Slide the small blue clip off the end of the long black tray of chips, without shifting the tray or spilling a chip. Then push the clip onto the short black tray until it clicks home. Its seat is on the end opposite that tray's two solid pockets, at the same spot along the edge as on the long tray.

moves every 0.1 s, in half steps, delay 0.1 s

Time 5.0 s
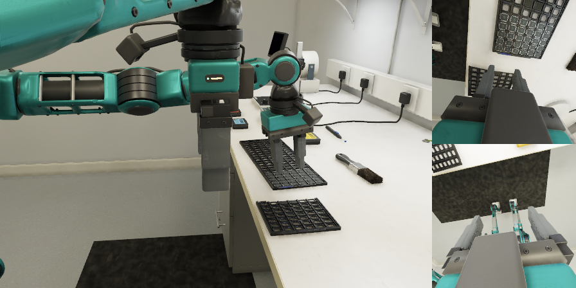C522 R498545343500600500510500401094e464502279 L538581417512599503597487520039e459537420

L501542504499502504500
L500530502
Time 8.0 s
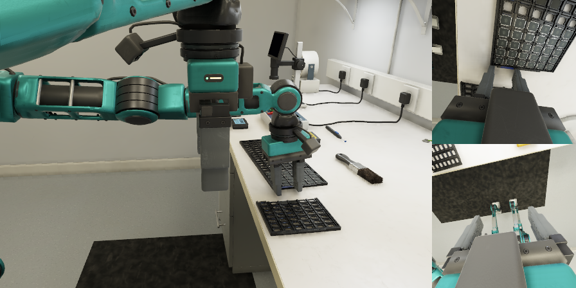C522 R498545343500600500510500401094e464502279 L539594418510599504598489519036e460541415

hold
L498510500500500502497
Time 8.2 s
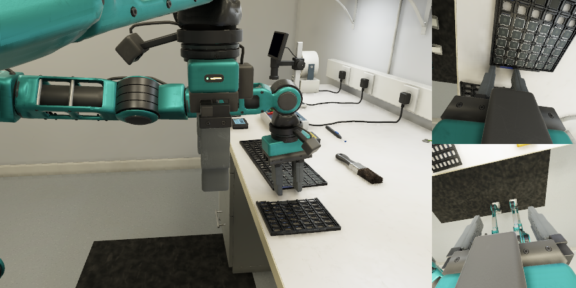C522 R498545343500600500510500401094e464502279 L539594418510599503598489519034e460541415

hold
L498510502498500502497
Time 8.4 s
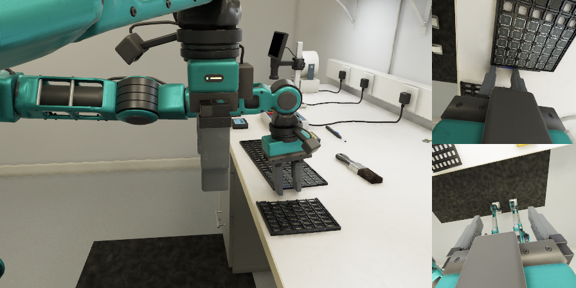C522 R498545343500600500510500401094e464502279 L539594418510599503598489519032e460541415

hold
L498510502500500502500
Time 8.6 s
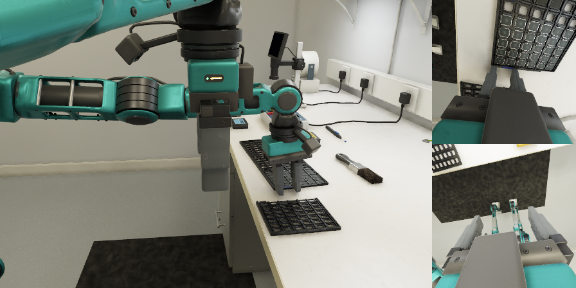C522 R498545343500600500510500401094e464502279 L539594418510599503598489519029e460541416

hold
hold
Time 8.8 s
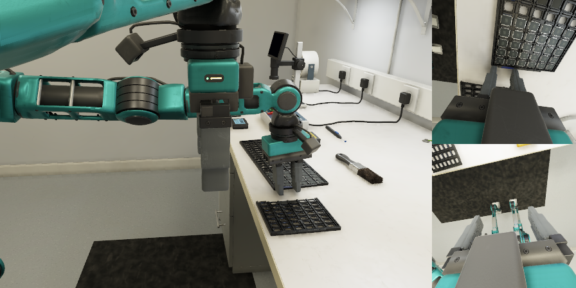C522 R498545343500600500510500401094e464502279 L539594418510599503598489519029e460541416

L498506502
L498504502
L498500502
L498498502
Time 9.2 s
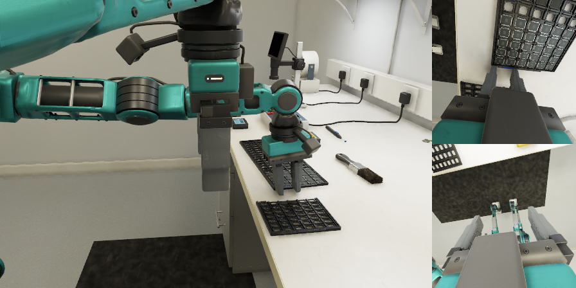C522 R498545343500600500510500401094e464502279 L539594418510599503598489519029e460541416

L500496500
L502494498500500500510
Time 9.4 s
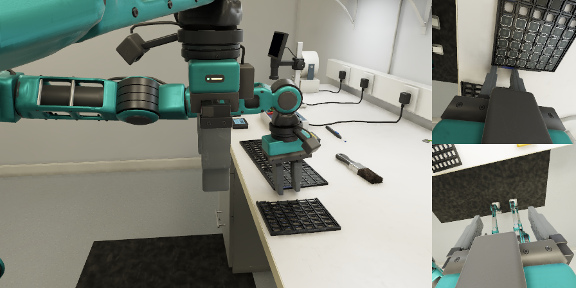C522 R498545343500600500510500401094e464502279 L539594418510599503598490519029e460541416

hold
hold
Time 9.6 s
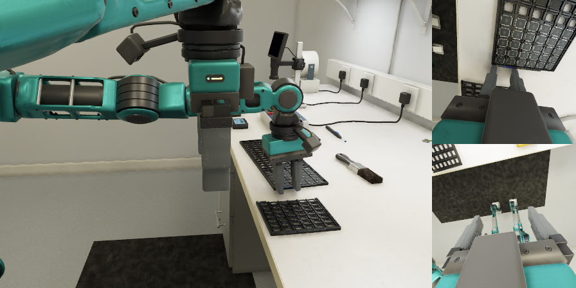C522 R498545343500600500510500401094e464502279 L539593418510599503598490519029e460540415

hold
L500500500
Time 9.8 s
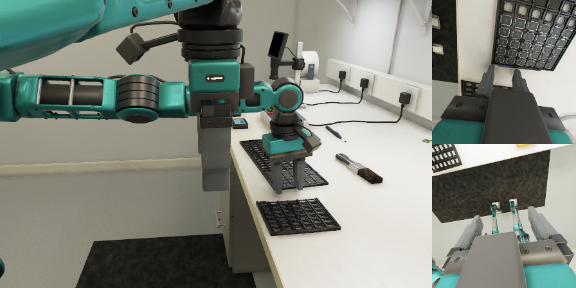C522 R498545343500600500510500401094e464502279 L539593418510599503598490519039e460540415

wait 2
L500488500
L500476500500502500497
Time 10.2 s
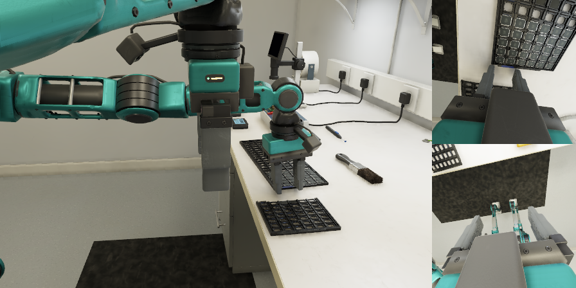C522 R498545343500600500510500401094e464502279 L539593418510599503598490519039e460540415

L502480502502516500500
L501492504504530503500
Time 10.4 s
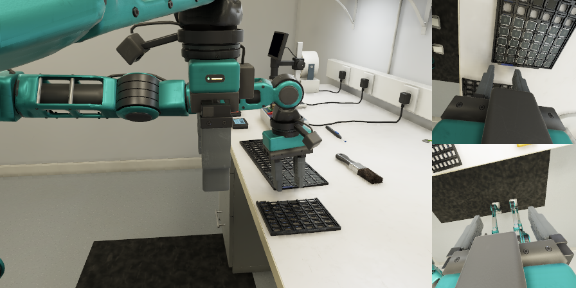C522 R498545343500600500510500401094e464502279 L539590418510599503598490518039e460539415

L501500504506536503497
L501498504508536501500
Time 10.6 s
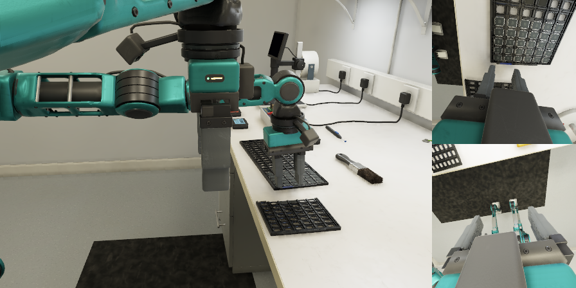C522 R498545343500600500510500401094e464502279 L539589418509600503599491507036e460536412

L501498504508536501497e502492488
L501500506506536503500
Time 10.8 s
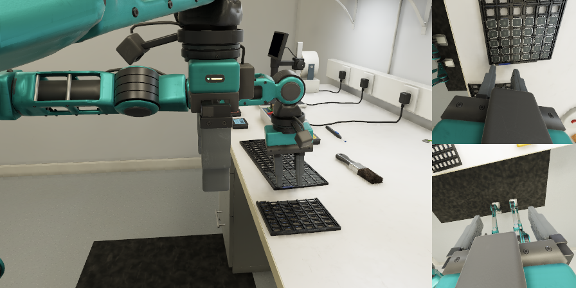C522 R498545343500600500510500401094e464502279 L539589419510599505599491493033e461536411

L499498504506536503497
L501500506506536501500
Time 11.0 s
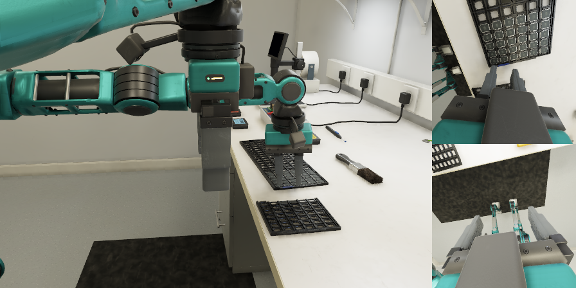C522 R498545343500600500510500401094e464502279 L539589419509599506597492478030e461534410

L501500504506536501497
L501500504506536503500e500498498
